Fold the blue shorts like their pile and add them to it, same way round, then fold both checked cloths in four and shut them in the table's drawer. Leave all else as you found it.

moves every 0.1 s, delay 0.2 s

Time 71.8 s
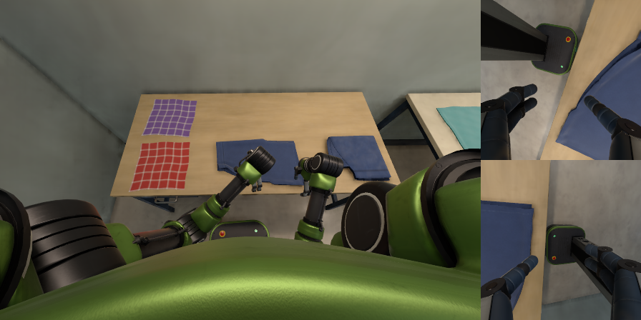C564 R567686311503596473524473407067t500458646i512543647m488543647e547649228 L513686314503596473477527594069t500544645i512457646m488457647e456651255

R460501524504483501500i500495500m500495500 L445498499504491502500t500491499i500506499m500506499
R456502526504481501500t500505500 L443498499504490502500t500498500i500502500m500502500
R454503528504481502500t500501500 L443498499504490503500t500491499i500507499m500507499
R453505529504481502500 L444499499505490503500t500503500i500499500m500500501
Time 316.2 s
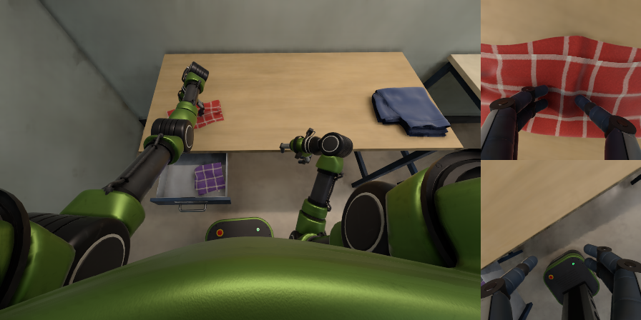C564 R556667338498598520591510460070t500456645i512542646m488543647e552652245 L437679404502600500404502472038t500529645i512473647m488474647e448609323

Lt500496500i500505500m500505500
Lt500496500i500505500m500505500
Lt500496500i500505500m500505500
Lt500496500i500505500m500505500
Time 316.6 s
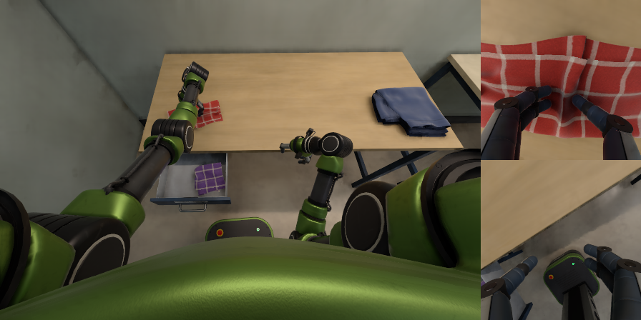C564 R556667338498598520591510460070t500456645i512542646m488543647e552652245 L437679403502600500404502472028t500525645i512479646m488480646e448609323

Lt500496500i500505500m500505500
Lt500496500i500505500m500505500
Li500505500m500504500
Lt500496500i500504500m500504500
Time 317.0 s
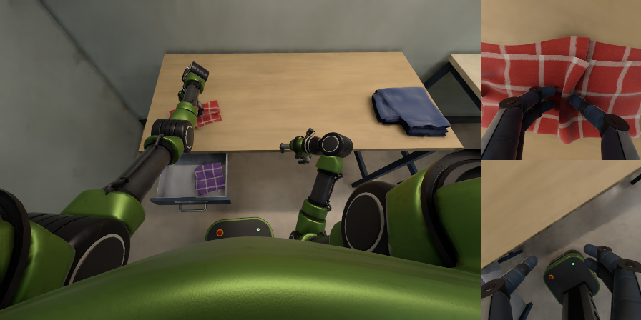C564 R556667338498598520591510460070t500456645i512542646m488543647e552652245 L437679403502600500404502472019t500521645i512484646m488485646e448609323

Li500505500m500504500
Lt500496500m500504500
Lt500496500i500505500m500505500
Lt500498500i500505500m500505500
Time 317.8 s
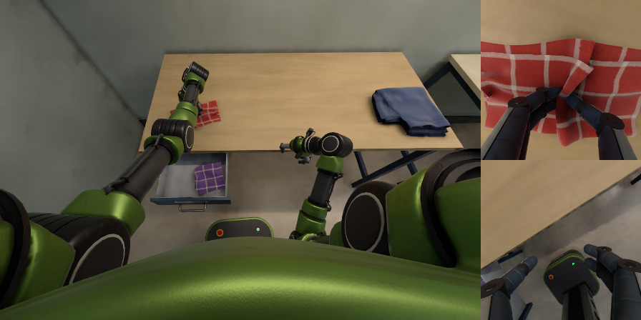C564 R556667338498598520591510460070t500456645i512542646m488543647e552652245 L437679404502600501404502472010t500519646i512492647m488491647e448609323

Lt500496499i500503499m500504499
Lt500491497i500507497m500508498
Lt500486495i500510495m500511496
Lt500485494i500512494m500511495
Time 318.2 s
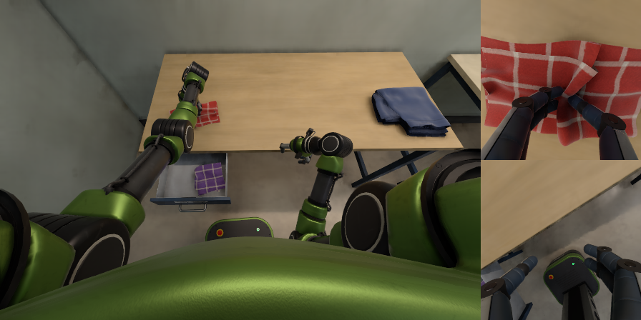C564 R556667338498598520591510460070t500456645i512542646m488543647e552652245 L437679404502600500404502472007t500518645i512495647m488493646e448609323

hold
hold
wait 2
R499496499e500497500 L500499498e500496501
R499490499e500491500 L500493498e500490501
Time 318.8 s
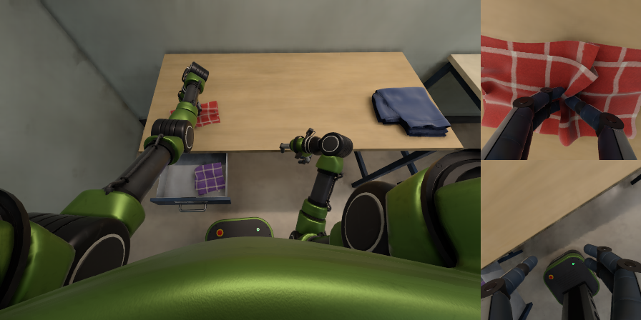C564 R556667338498598520591510460070t500456645i512542646m488543647e552652245 L437679403502600500404502472001t500515644i512498646m488496646e449609323

R499482499e500483500 L500484498e500482501
R500475499e501477502 L500475498e500477500
R500469499e501475504 L500468498e500475500
R500470499e501475503 L499469498e500474500
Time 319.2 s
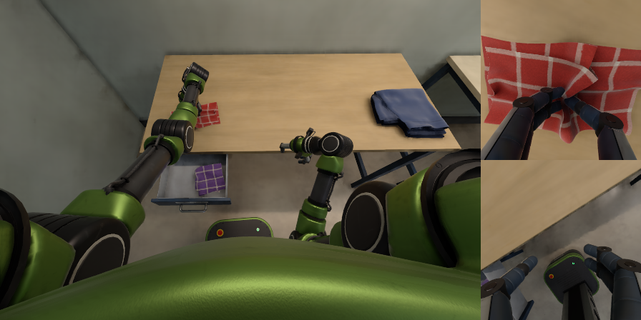C564 R556666338498598520591510460070t500456645i512542646m488543647e552652245 L437679403502600500404502472000t500514644i512498646m488497645e449610322

R500472499e501475502 L499471498e500473501
R500474499e500474501 L499474498e500472502
R500473500e500474501 L500473499e500472501
R500473499e500474501 L500473499e500472502
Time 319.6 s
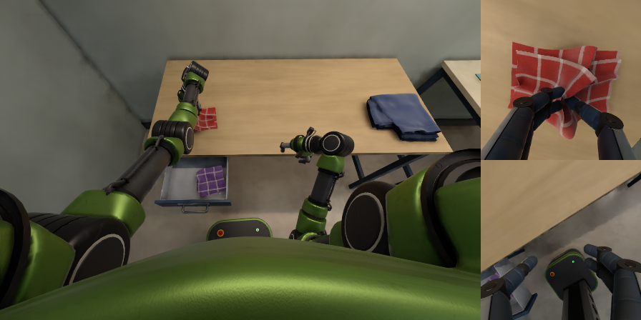C564 R556665338498598520591510460070t500456645i512542646m488543647e552652246 L437678403502600500404502472000t500514644i512498646m488497645e449610322

R500474499e500475501 L500473499e500472502
R500475499e500475500 L500474498e500472502
R500475499e500474500 L500474498e500472502
R499474499e500474500 L500474498e500471502
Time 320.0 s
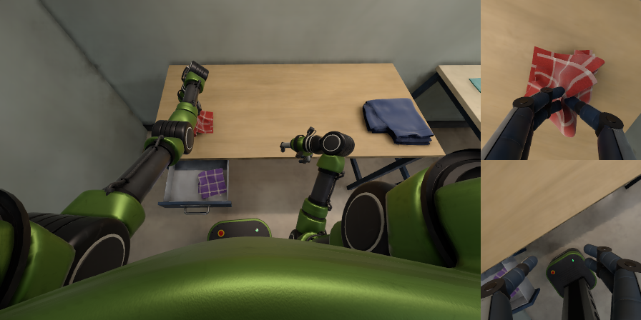C564 R556665338498598520591510460070t500456645i512542646m488543647e552652246 L437678403502600500404502472000t500514644i512498646m488497645e449610322

R499473499e500474501 L500473499e500471502
R499475499e500474500 L499475499e500471502
R500481499e499474497 L499480498e500470503
R500489499 L499488498e500478503
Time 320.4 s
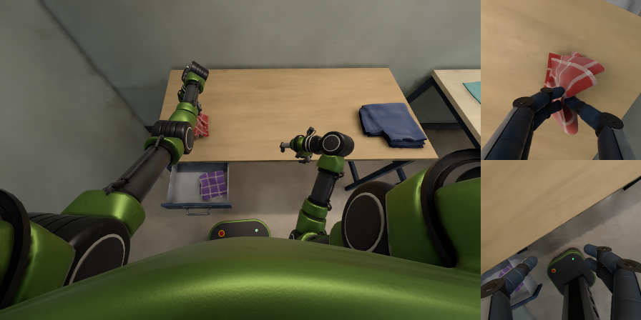C564 R556665338498598520591510460070t500456645i512542646m488543647e552653246 L437678403502600500404502472000t500514644i512498646m488497645e449611322

hold
hold
hold
hold
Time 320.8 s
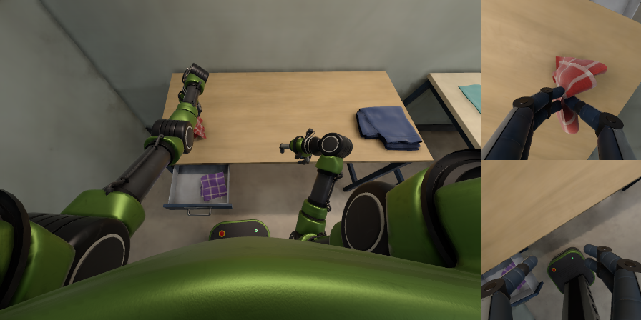C564 R556667338498598520591510460070t500456645i512542646m488543647e552652245 L437680403502600500404502472000t500514644i512498646m488497645e449609322

hold
hold
hold
hold
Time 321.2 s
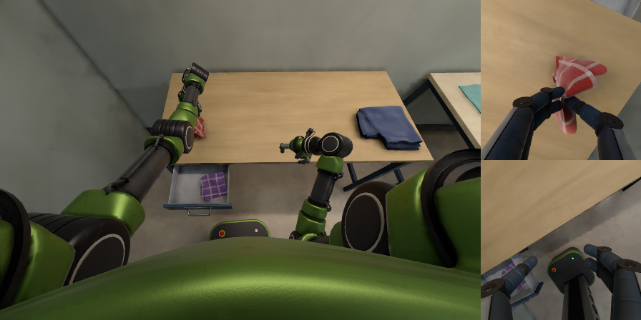C564 R556667338498598520591510460070t500456645i512542646m488543647e552652245 L437680403502600500404502472000t500514644i512498646m488497645e449610322

hold
hold
hold
hold
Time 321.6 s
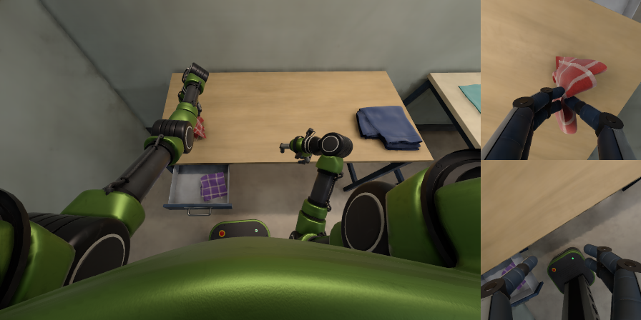C564 R556667338498598520591510460070t500456645i512542646m488543647e552652245 L437680403502600500404502472000t500514644i512498646m488497645e449610322

hold
hold
hold
hold
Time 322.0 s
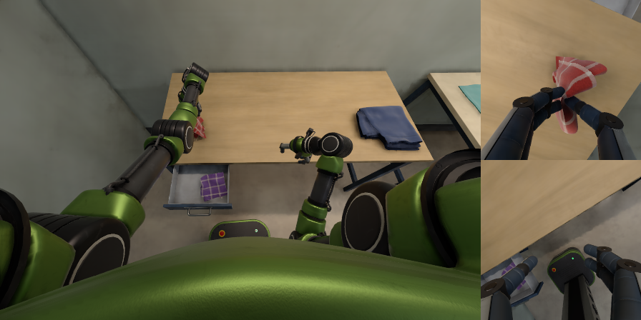C564 R556667338498598520591510460070t500456645i512542646m488543647e552652245 L437680403502600500404502472000t500514644i512498646m488497645e449610322

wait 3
L498498497502498499500
L495497494504495497500
L491496490507491495500
L488495486510488494500
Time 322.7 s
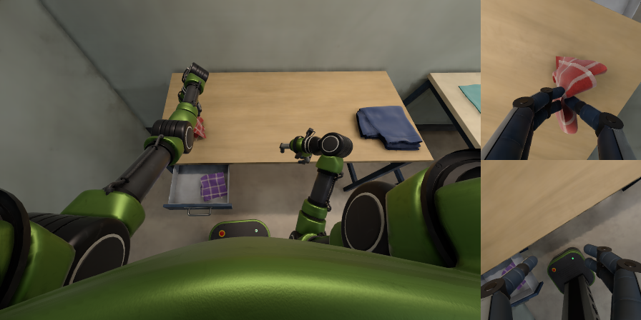C564 R556667338498598520591510460070t500456645i512542646m488543647e552652245 L436680403502600501404503471000t500514644i512498646m488497645e448612320

L486494484511487493500
L486494483512486492500
L485494483512486492500
L486495483512486492500
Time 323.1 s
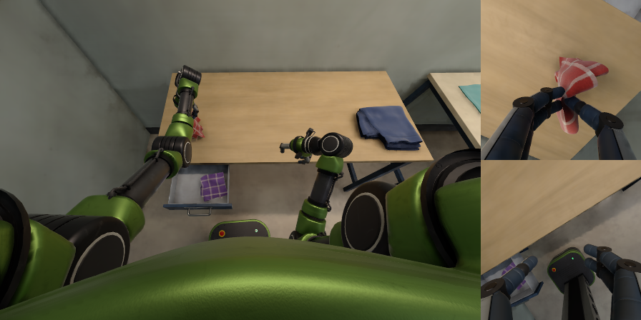C564 R556667338498598520591510460070t500456645i512542646m488543647e552652245 L433678399509599514410514459000t500514644i512498646m488497645e444625310

L485496483511486492500
L486496483511486492500
L485497482511486492500
L486498482512486492500
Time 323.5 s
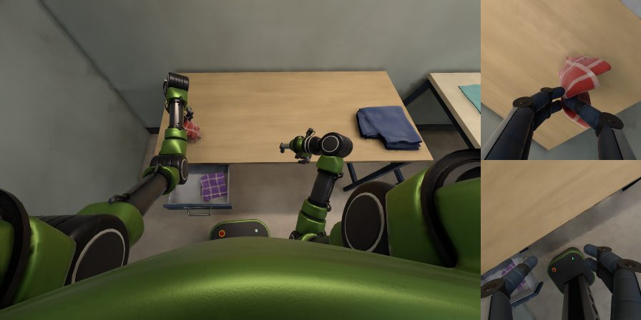C564 R556667338498598520591510460070t500456645i512542646m488543647e552652245 L428677394514594530420529447000t500514644i512498646m488497645e440634300

L485499481511485492500
L484499481510484493500
L483500480508484494500
L483500479508483494500
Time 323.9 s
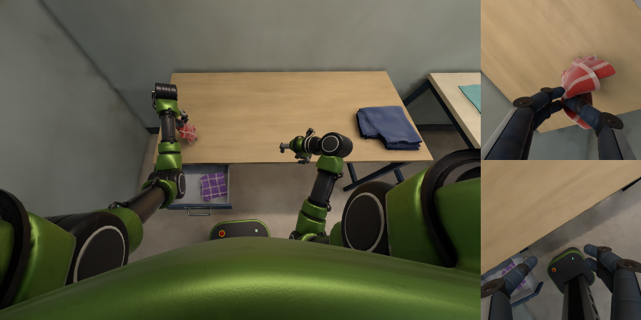C564 R556667338498598520591510460070t500456645i512542646m488543647e552652245 L423676388516588545434543439000t500513644i512498646m488497645e438641289

L483500478507483494500
L482500478507482494500
L482500477507483494500
L482500477508483494500
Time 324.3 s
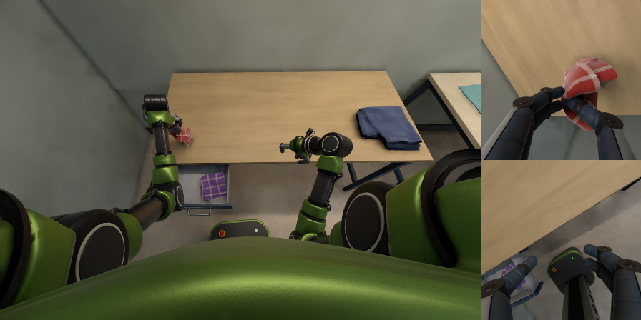C564 R556667338498598520591510460070t500456645i512542646m488543647e552652245 L418676382512582555448553432000t500513644i512498646m488497645e437644281

L482501477508483494500
L482501476507482494500
L482501476507482494500
L483500477507482494500
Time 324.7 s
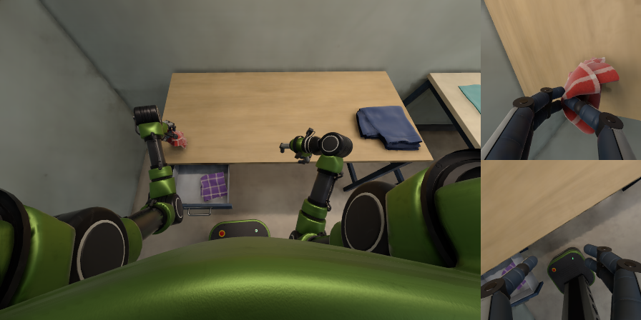C564 R556667338498598520591510460070t500456645i512542646m488543647e552652245 L411676373504576565470563429000t500513644i512498646m488497645e437649269

L483500477508482494500
L484500478507483494500
L484501477507483495500
L485501478505482495500
